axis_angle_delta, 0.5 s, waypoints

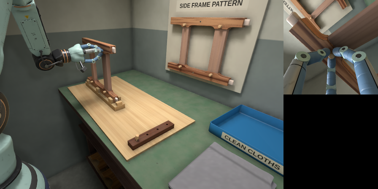R 467 259 304, 99 -16 0, 15 91 -37, 8, tips 0 -10 145, 11 7 146, -11 8 145. Base. Camera 24 -461 467, 64 62 -45, 69 -72 -1

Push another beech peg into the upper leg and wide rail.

position: -0.3 0.1 0.0; rotation: -0.94 0.33 0.08 0.6; gripper: 4.5; thumb: 0.0 -2.1 0.1; index: 1.6 0.9 0.1; middle: -1.7 0.8 0.1
base: 0.0 0.0 0.0
